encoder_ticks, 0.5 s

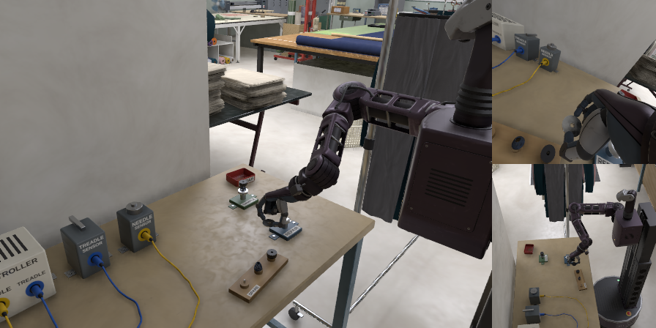R joints 92 15 -118 123 -148 73 -42, 424 73 103, 3 34 -94, 100 -9 0, 18, tips 14 18 91, 14 58 92, 5 37 54, -8 36 48, -18 34 44. Torso joints 720. Base. Camera -49 740 667, 57 -69 -44, -76 -64 2
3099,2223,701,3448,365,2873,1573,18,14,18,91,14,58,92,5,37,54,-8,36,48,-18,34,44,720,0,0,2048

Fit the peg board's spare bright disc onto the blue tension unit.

3119,2403,654,3504,343,2891,1610,2,14,21,90,14,54,90,5,37,54,-8,36,48,-18,34,44,720,0,0,2048
